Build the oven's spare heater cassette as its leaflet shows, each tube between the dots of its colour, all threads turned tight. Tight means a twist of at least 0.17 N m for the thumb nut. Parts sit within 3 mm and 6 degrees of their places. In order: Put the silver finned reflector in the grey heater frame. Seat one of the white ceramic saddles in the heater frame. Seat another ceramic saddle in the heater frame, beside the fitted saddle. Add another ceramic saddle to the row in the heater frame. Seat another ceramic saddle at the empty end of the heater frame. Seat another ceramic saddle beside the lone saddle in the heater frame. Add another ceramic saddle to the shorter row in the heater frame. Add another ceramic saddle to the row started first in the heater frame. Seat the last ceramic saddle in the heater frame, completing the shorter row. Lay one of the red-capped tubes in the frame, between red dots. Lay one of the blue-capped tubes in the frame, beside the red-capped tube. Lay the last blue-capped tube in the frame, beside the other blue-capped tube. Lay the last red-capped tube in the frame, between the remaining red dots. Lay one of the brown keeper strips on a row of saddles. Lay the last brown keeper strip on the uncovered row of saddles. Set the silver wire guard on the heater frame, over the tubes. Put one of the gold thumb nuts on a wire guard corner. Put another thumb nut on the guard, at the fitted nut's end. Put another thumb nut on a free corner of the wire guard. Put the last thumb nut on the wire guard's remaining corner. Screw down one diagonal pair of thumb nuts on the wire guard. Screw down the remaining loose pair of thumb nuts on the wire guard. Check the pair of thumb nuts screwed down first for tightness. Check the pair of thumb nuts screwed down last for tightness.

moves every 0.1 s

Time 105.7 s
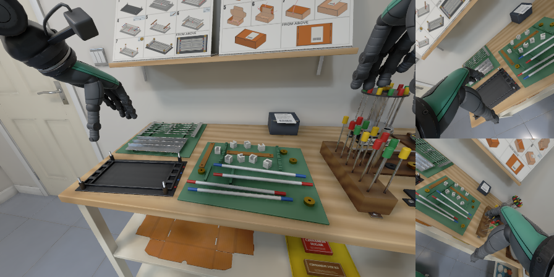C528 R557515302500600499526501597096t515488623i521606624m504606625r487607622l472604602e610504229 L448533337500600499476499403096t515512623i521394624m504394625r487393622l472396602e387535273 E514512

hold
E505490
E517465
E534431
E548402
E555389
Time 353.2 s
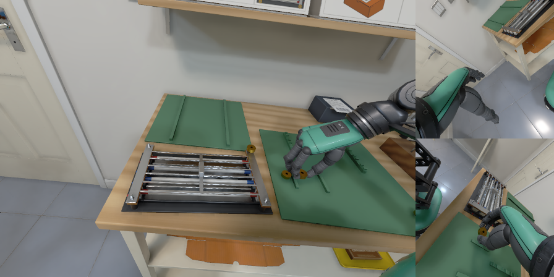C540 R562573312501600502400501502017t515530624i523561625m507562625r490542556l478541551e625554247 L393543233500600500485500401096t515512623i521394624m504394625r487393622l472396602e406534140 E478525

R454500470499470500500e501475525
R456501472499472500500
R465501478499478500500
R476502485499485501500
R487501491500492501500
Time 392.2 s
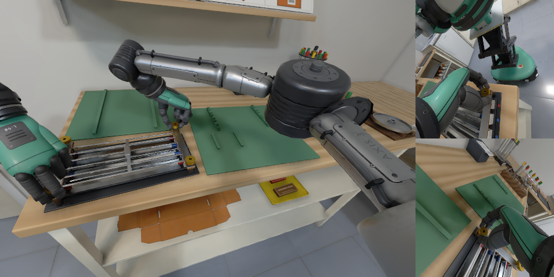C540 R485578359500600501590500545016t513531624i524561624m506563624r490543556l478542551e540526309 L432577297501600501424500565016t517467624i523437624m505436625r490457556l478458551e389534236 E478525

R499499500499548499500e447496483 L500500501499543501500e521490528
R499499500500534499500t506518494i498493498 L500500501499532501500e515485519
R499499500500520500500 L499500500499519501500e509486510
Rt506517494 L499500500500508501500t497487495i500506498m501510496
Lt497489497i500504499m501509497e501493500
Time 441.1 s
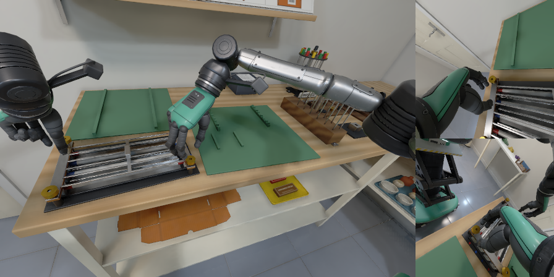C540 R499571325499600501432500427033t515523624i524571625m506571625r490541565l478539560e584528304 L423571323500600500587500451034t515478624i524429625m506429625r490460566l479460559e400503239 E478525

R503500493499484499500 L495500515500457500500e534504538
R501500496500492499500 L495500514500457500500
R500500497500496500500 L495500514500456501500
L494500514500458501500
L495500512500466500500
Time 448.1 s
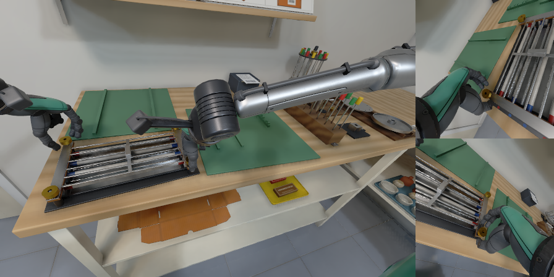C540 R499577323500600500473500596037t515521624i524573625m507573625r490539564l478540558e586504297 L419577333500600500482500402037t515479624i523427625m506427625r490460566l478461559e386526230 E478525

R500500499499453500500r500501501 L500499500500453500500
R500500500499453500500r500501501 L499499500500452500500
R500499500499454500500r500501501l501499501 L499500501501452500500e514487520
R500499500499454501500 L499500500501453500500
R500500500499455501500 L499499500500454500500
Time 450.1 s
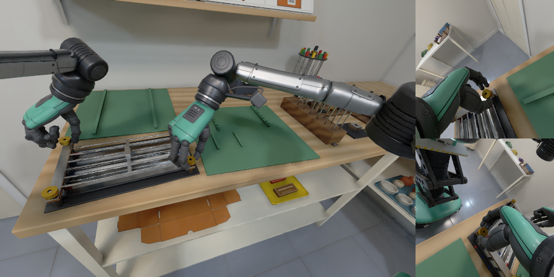C540 R499578323500600500431500427022t515528623i523566624m506565624r490540563l479540557e586528303 L418577332500600500593500537029t515475624i523432625m506431625r490460566l479461559e417519260 E478525

Rt500494501i500503501r500500502l500500502 Lt500501501m500499501
Rt500497500r500500501l500500501 L500499499
Rt500499500
Rt500501500 Lt500499500
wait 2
Rt500505500i500495500m500494500 L500499501t500494500i500505501m500506500
R500499501t500510500 L501499502i500510501m500511500
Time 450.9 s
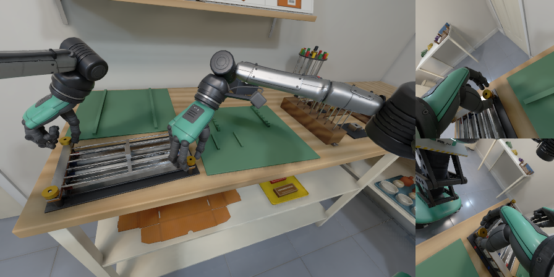C540 R499577323500600500431500427028t515525624i523568625m507568626r490540566l478539560e586528303 L418577332500600500593500537029t515475625i523432625m506431626r490460566l479461560e418519261 E478525

Rt500505500i500495500m500494500 Lt500499500i500505500m500506500
Rt500499500i500495500m500494500 Li500506499m500506499
Rt500501499i500497500m500499499 Lt501492498i500503498m500502498l500500499
Rt500511497i500497499m500496498r500500499l501500499 L500500500t502483496i499507498m500506497r500500497l500500498
R500500500t501520495i499495498m499494497r500500497l501500497 Lt502476493i498509497m500508496l500500497
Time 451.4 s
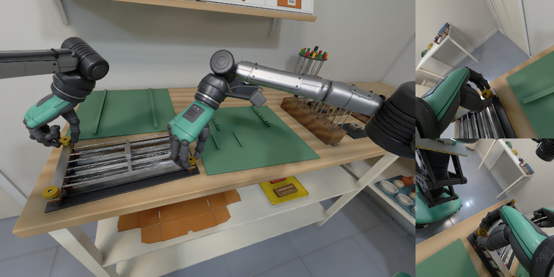C540 R499577323500600500431500427020t515527625i523562626m507562626r490540566l478539560e586528304 L418577332500600500593500537019t515473625i524440625m506439625r490460566l479461559e418520261 E478525

R500500500500504500500t502525492i499492497m499491496 L500499500500503500500t501484495i499506498m500506497r500500497l501500497
R499500499500522499500i499491497r500500497e517495491 L499499500500522500500t501486496r500500497
R499500499500542499500i499490497m500490496r500500497l501500497 L499499500500542500500r500500497l501499498
R500500499501553500500 L500499500500553500500t502484495i499506498m500508497l500500498
R499500499501555500500r500500497e533494477 L501499500500555500500t502481494i499507497m500509496r500500497l500500498e462490466
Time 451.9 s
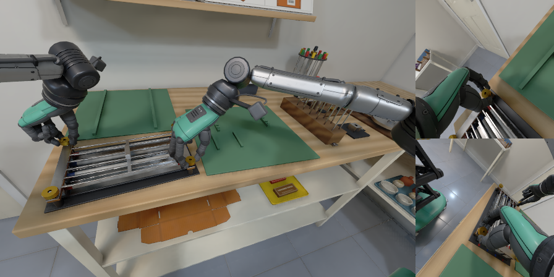C540 R499578323501600500409501459016t514531624i524562625m506562625r490540562l479539556e595527298 L418577333500600500600500499016t515471624i524441625m506438625r490460561l479461555e408516254 E478525

R499501499501552501500t504521493r500500497l500500498 L501499500500552500500t501479493i498508497l500500498
R499501499501548501500 L501499500500549500500r500499497l500499498e469498466
R500501500500547500500 L501499500500547499500l500499498
R500501500500547500500i498491497r500501498l500501498e499491499 L501499500500546499500m499510496
R499501500501547500500e492493505 L501499500500546499500t500483495i499508498m499509497r499499499l500499499e486504482
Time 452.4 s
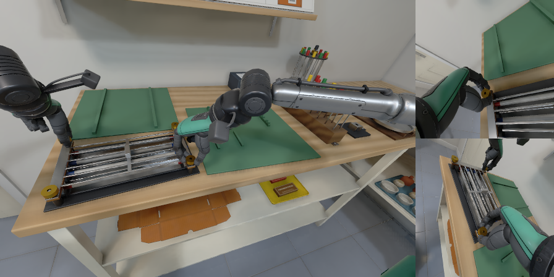C540 R499577323500600499411500545016t514531624i524562625m507561625r491540558l479539553e602523292 L419577333500600499562500421016t516470624i523440625m507438625r490459558l479460552e393516237 E478525

R499500500501548500500 L501499499500548500500t500485495i499506498m499507497l500499499
R500501501501550500500m499491497r499501499l500501499 L501499499501550500500t500486496
R500500501501549499500 L501499499501549499500t500484495i499507497m500508496r500499499l500499499
R500500501501548499500 L500499500500547499500t500482494i499508497m500510496
R500500501501548499500t504522493r500502499l500501500e453484520 L501498500500547500500t500481494r500498499e499528507
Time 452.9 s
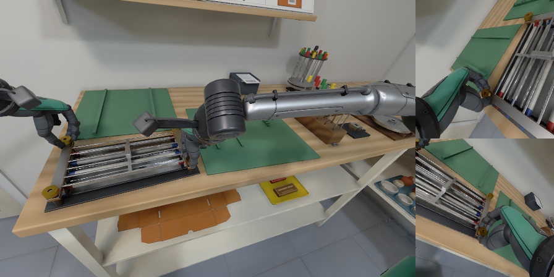C540 R499577323499600499482500598016t515530624i524562625m506561625r490541556l478541551e590519300 L419577332500600499474499403016t515470624i523441625m506438625r490458556l478458551e387523230 E478525

R500500501501550499500e449483517 L501498500500549500500e504534515
R500500501501551499500 L500499500500551500500
R501500501500553499500t504521493m500492496e449483508 L500499500500554500500
R501500501500554499500e449469499 L501499500500554500500
R501500501500552498500e450462491 L501499500500552500500
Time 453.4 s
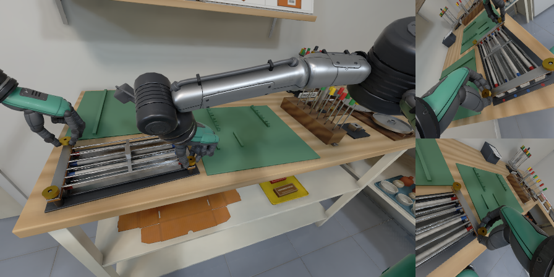C540 R499578323499600500566501575016t515530624i524562625m506561625r490543556l478542551e565509305 L419577332500600500408500460015t517470624i524441625m506439625r490457556l478458551e394534243 E478525

R501500501500547498500t503519494i498492497m500494497e458472490 L500499500499547501500t498481494m500508497
R501500501500536499500t503516495i498493498m500495498e472483492 L501499500499536501500t497484495i499506498m500507497
R501499501500523500500t502511498i499495499m500497499e483489494 L501498500499523501500t498489497i499504499m500505498
R501499501500511500500t501503500i500498500m500499500 L501498500499511501500t499497499i500502499m500502499
R501498501t500499500i501500500m500500499 Lt500501500i499500500m500500499
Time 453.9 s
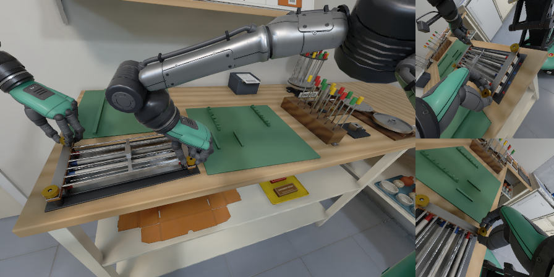C540 R499577323499600500596501529018t515529625i524562626m506562625r490543556l478542551e552500302 L419577332501600501401501513016t517470624i524440625m506438625r490457556l478458551e412533259 E478525

R501499501i500501500m500501500 L502498500t500501500i500499500m500499500
R501499501500496499500t501499499i500502499m500502499 L501498500499496501500t499501500i500498500m500498500
R500500500500482499500t501499499i500503500m500503500 L500498500499483501500t499501499i500498499m500497500
R500499500500469500500t501496499i500507500m500507500r500499502l500499501e515492496 L500499500500469501500t499505499i500493500m500493500r500501502l500501501
R500498499499460500500t501493500i500509501m500509501r500498504l501498503 L500498499500460501500t498508499i500490500m500491500r500502503l500502504
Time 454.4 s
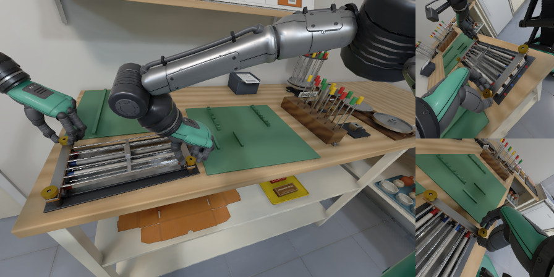C540 R499577323500600500587500550025t515526624i524566625m506565625r490543556l478542551e555498301 L419577332500600500400500492024t517474624i524436624m506435625r490457556l478458551e403534252 E478525

R501498499499453500500t500494500i500507500r500499503l500499503 L501498499501452500500t499506500i500490501r500502507l501503504
R501500500500448500500t500497500r500499506l501499505e540497494 L501499499501447500500t499502501i500494501r500500505l501501505e464496454
R500500500500447500500r500499505 L501500499501446499500r500501503
R500500499500448500500r500500504l500500503e553516495 L501499500501448499500r500500502l500500502
R500500499500450500500r500500502l500500502 L500500500501450499500r500500502l500500502e489482478
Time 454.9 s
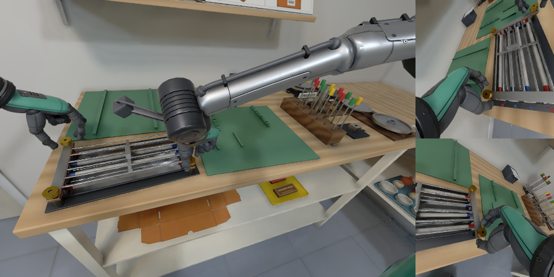C540 R499577323500600500515500599037t515520624i524573625m506572626r490540563l479540557e575500299 L419577333500600500444500417037t515479625i524427626m506427625r490459563l478460557e387532233 E478525

R500500500499451500500r500500502l500500502 L500500501501451500500r500500502
R500499500499452500500e550532489 L500499500500452500500r500500502l500500502
R500500499499452501500r500500502 L500500500500452500500e504495507
R501501500499453501500r500500501l500499501 L500500500500453500500r500501501l501500501
R500500500499455501500 L499500501501454500500r500501501l501500501
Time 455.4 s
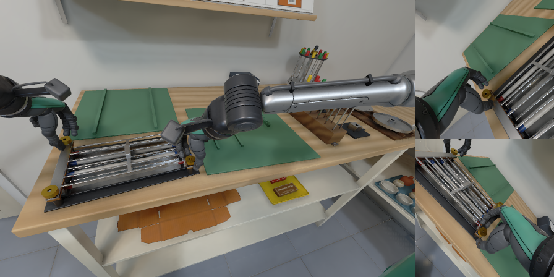C540 R499577323501600500435501576037t515520624i524573625m506572626r490540566l478540559e598513292 L419576332500600500525500403037t515479625i524427626m506427625r490459565l478461559e387525232 E478525

R500500500499456500500 L499499501500455500500
R500499500499456500500l501500500 L499500500500455500500e520491528
R500499501499456501500e501520506 L499500500499455500500
R500499501499454501500e494529511 L499500500499453500500
R501501500499450501500 L499501499499450500500e533498536
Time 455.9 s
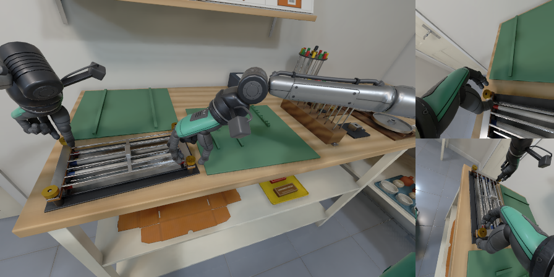C540 R499576323501600500400501508037t515520624i524573625m506572626r490540566l479539560e601523293 L418576333501600501587500451037t515479625i524427626m506427625r490460566l479461560e398522246 E478525

R500500500499447501500 L499501499499447500500
R499497500499445501500 L500499498499445500500e542499534
R500500498499453500500t500501500i500499500m500499500 L501503497498453500500t500497499i500502499e540498529
R500500500500468500500t500506500i499497500m500497499r500500499l500500499 L501500499499468501500t500492499i500504500m500502500r500500499l500500499e530493518
R501501500500482500500t500502500i500498500m500497500r499500500l499500500 L500500499500482500500t500497500i500503500r500500501l500501500
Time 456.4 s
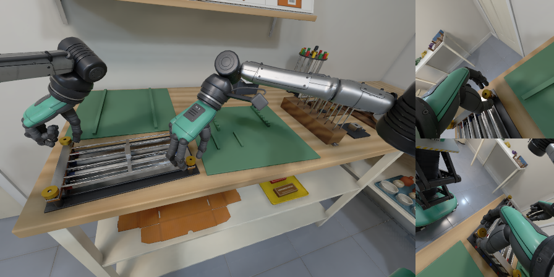C540 R499577323500600500426500433035t515522624i524572625m506571625r490540566l479539559e587526302 L418577332500600500595500530033t515477624i524429625m506428625r490460566l479461559e416521260 E478525

R500500499500492500500t500503500i500498500m500498500l499500500 L500500499500492500500t500497500i500501500r500499500l500501500
R500500499t500510498i500495499m500494499r500500498l500500499 Lt500491498i499505499m500505499r500500498l500500498
Rt500501500i500499500m500499500r501500500l501500500 Lt500501500i500501500m501501500r499500500l500499500
Rt500506499i499496500m500497499r500500499l501500499 Lr500500501
Rt499496501i500502501m500503501r500500501l501500501 Lr500500501
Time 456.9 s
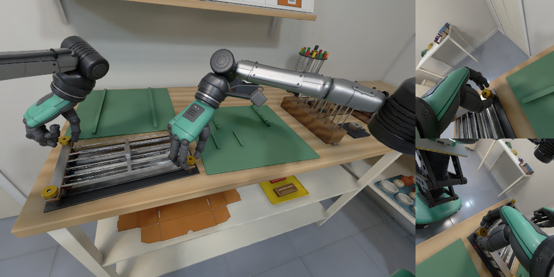C540 R499577323500600500431500428025t515527624i524568625m506567625r490540565l479539559e585526303 L418577332500600500593500537028t515474624i523432625m506431625r490460566l478461559e417521261 E478525

Rl500500501
Rr500500501
Rm500501500
L501499500
hold
L501499500
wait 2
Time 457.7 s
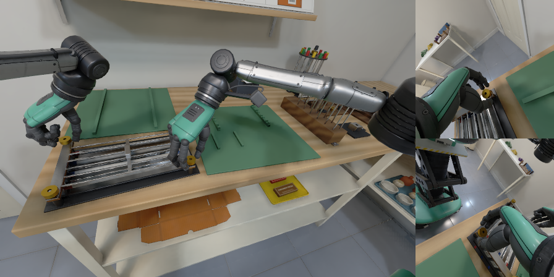C540 R499577323500600500431500428031t515524625i524569626m506569625r490540566l479539560e586526303 L418577332500600500593500537030t515476624i524431625m507430625r490460566l478460559e417521261 E478525

Rt500504500i500496500m500497500 L500500500500494500500t500496500i500503500m500502500
R499500500t500506500i500494500m500491500 L500499500500488500500t500494500i500505500m500508500
Ri500494500m500495500 L500499500500485500500i500505500m500510500
Rt500501500i500493500m500495500 L500499500500486500500t500499500i500505500m500504500
Rt500503499i500498499m500499499 L499500499500491500500t500501500i500505500m500499500
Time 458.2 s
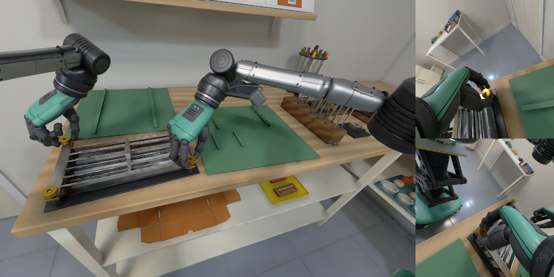C540 R499577323500600500431500428020t515527625i524562626m506563626r490540566l479539560e585526303 L418577332500600500584500555021t515472625i524437626m507436626r490460566l478460559e422524264 E478525

Rt501509497i499496498m500496498r500500498l500500498 L500500499t500494498i500502499m499502499
Rt501514496i499496498m500495498r500500497l501500497 L500500499500499500500t501486496i499504498m499507498r500500498l501500498
R500499500500503500500t501516496i499495498m500494498 L500499500500503500500t501483495i499505498m499508497r500500497
R500499499501519500500t501517495i499494498m500494497r500500497l501501497 L500499500500521500500t501487497i499504499m500506498l501500497e484488490
R499500499501537500500i499493498m499493497r500500497 L500499500500540500500t501486496i499505498m500507497r500500497
